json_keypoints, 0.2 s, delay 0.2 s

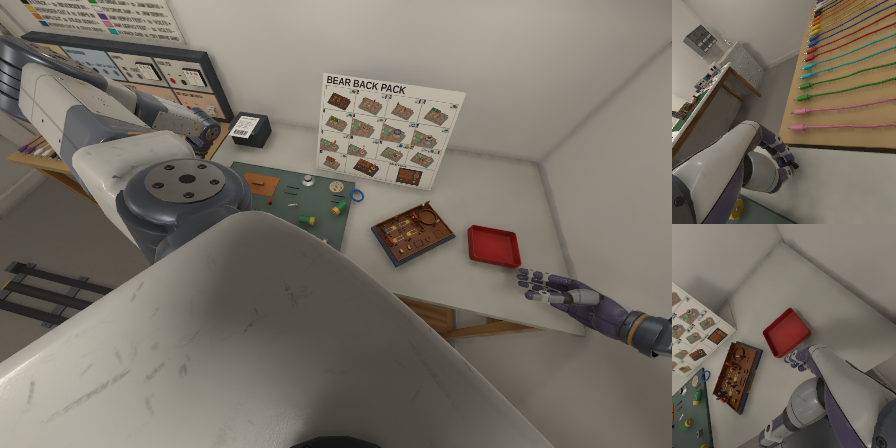R 488 -141 146, -35 84 -41, 80 4 -61, 96, tips 15 -12 123, 21 106 124, 4 106 125, -13 107 122, -28 104 102. L 99 757 26, 0 0 -100, 94 -33 0, 1, tips 15 -40 124, 23 -56 125, 6 -55 125, -9 -40 59, -21 -40 53. Base. Head 47 60. Camera 95 49 633, 33 36 -87, 74 -68 0
{"right": {"points": [530.1, -242.3, 194.8, 441.7, -143.5, 181.1, 534.0, -138.8, 110.9], "thumb": [15.0, -12.1, 123.1], "index": [21.1, 105.7, 124.2], "middle": [4.0, 106.4, 125.3], "ring": [-12.5, 106.7, 121.6], "little": [-28.1, 104.4, 102.2]}, "left": {"points": [98.7, 757.3, 145.9, 109.0, 753.5, 26.0, 89.1, 760.4, 25.9], "thumb": [15.3, -39.6, 123.9], "index": [23.4, -55.8, 125.2], "middle": [6.4, -55.4, 124.9], "ring": [-9.5, -40.2, 59.2], "little": [-20.8, -40.3, 53.3]}, "base": [0.0, 0.0, 0.000], "head": [0.826, 1.055]}

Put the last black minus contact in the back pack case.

{"right": {"points": [530.1, -242.4, 194.8, 441.7, -143.5, 181.1, 533.9, -138.9, 110.9], "thumb": [14.9, -12.0, 123.1], "index": [21.1, 105.6, 124.3], "ring": [-12.6, 106.7, 121.6], "little": [-28.1, 104.3, 102.2]}, "left": {"points": [102.2, 751.7, 174.9, 112.0, 748.1, 55.0, 93.1, 754.7, 54.9], "thumb": [17.0, -54.5, 118.2], "index": [21.8, -48.1, 122.4], "middle": [6.0, -48.0, 121.3], "ring": [-10.5, -41.9, 56.5], "little": [-21.3, -41.8, 51.1]}, "base": [-0.2, 0.1, 0.000]}
